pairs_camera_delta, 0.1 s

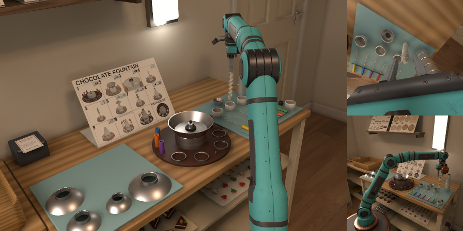R 287 -238 1574, 5 88 47, 13 -47 87, 40. Camera 729, -5 -88 -47

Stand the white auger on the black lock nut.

position x=+1 y=+24 z=+13 rotation rx=+0.1 ry=+0.0 rz=+0.0
